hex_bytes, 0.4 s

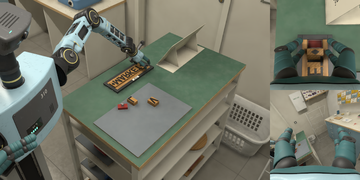R -192 481 305, 89 10 45, 39 34 -85, 112, tips 19 -66 131, 19 66 131, -19 66 131, -19 -66 131. L 39 990 1379, 39 83 41, 73 -1 -68, 61, tips 18 39 131, 19 -39 131, -19 -38 130, -19 38 131. Base. Camera 1032, 0 66 75, 100 0 0

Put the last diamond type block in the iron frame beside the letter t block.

8008008008008008000008008008008008008008008008008008008008357FF7B68008008007298008008008008008008007F580C800800800800800800
